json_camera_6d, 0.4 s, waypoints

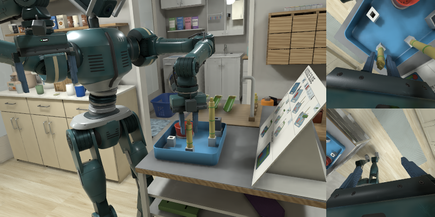R -288 -66 618, 8 95 31, -77 25 -59, 110. L 86 71 800, 7 95 31, 98 -11 14, 31. Base. Camera 423, -8 -95 -31
{"right": {"position": [-0.288, -0.066, 0.618], "rotation": [0.635, 0.190, -0.749, -0.768, 0.253, -0.588], "gripper": 0.110}, "left": {"position": [0.086, 0.071, 0.800], "rotation": [-0.166, -0.295, 0.941, 0.984, -0.115, 0.137], "gripper": 0.031}, "base": [0.000, 0.000, 0.000]}

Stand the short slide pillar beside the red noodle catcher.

{"right": {"position": [-0.289, -0.066, 0.618], "rotation": [0.635, 0.190, -0.749, -0.769, 0.253, -0.588], "gripper": 0.110}, "left": {"position": [0.085, 0.051, 0.793], "rotation": [-0.166, -0.295, 0.941, 0.984, -0.114, 0.138], "gripper": 0.031}, "base": [0.000, 0.000, 0.000]}
